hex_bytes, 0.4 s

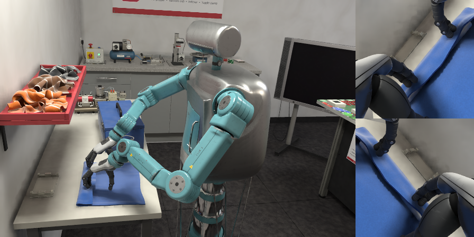R -296 732 1199, -7 100 -3, -90 -7 -42, 71, tips 15 4 124, 21 90 126, 4 90 125. L -268 732 1050, -7 100 0, 100 7 -5, 71, tips 15 -4 124, 21 -89 126, 4 -91 125. Base. Camera 768, 2 37 93, 100 -6 0

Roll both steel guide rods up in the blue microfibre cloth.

7FA8387FC8008008004248008008008007F97F28008008007F57C680680080080042A8008008008008067F380080480C800800800
